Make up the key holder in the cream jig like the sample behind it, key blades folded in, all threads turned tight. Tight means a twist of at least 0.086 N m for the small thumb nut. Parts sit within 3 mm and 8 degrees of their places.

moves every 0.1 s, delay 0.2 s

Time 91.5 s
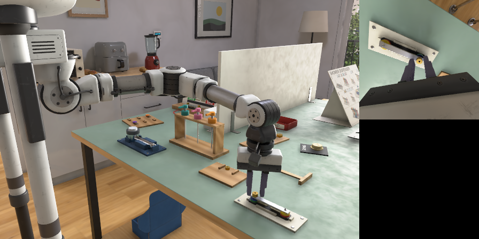C518 R551613423500600500400500506023e493545493

R500500500501438500500
R500500500501438500500
R500500500501439499500
R500500500501439499500
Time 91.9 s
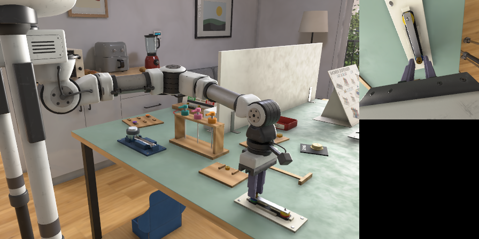C518 R551613423500600500433500426023e493544493

R500500500501439500500
R500500500500439500500
R500500500500438500500
R500500500501438500500
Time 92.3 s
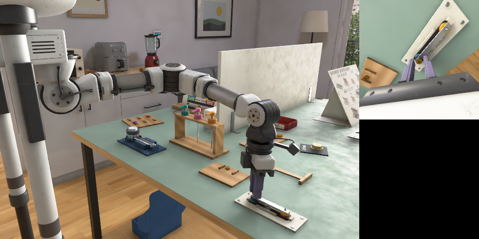C518 R551613423500600500516500401023e493543492

R500500500501439500500
R500500500501439500500
R500500500501439500500
R500500500501439500500
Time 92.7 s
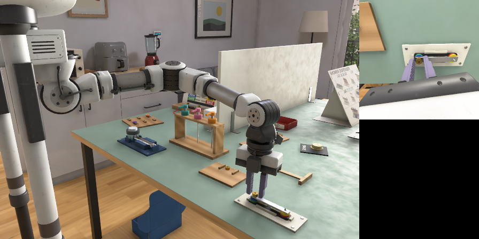C518 R551613423500600500587500451023e493541492

R500500500501443500477e500499499
R500500500500463500500
R500499500500486500500
hold
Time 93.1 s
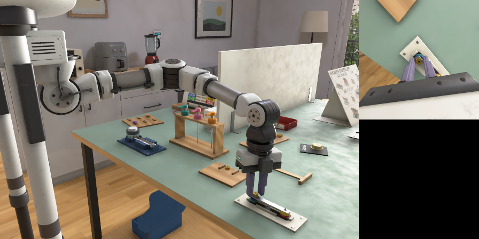C518 R551613423500600500595500532023e493540492

hold
hold
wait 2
R500501500500525500500
R500501500499550500500
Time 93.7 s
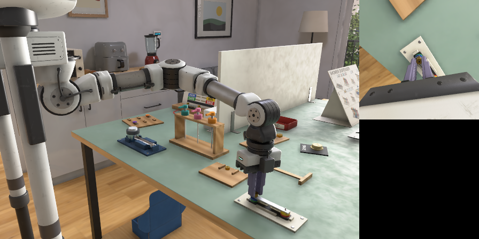C518 R551612423500600500593500536014e493540492

R500500500499560500500
R500500500499561500500
R500500500500561500500
R500501500500561500500
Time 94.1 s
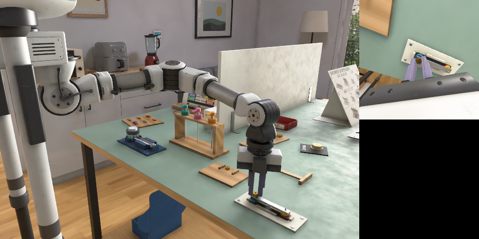C518 R551612423500600500595500470014e493541492

R499501500499561500500
R500500500499561501500
R500500500500562501500
R500500500500562500500
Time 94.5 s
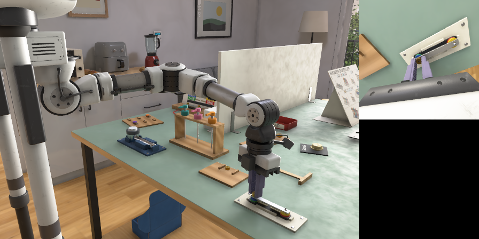C518 R551613423501600500536499407014e493542493

R500500500499561500500
R500500500499561501500
R500500500499561501500
R500500500499561500500
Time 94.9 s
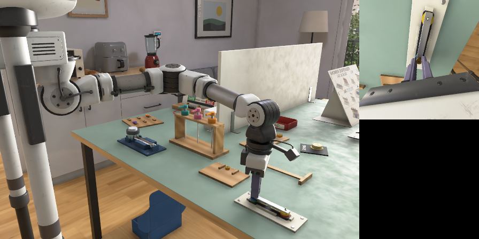C518 R551612423500600500449500414014e493544493

R500500500499562500500
R500500500500562500500
R500500500500561500500
R500500500499561500500
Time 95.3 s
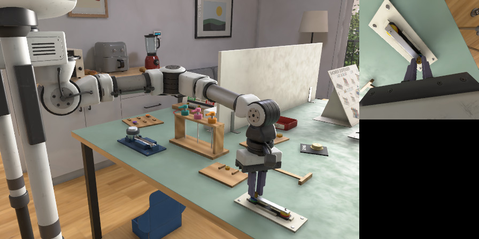C518 R551613423500600500401500486014e493545493

R500500500499561501500
R500500500500562500500
R500500500500562500500
R500500500500561500500
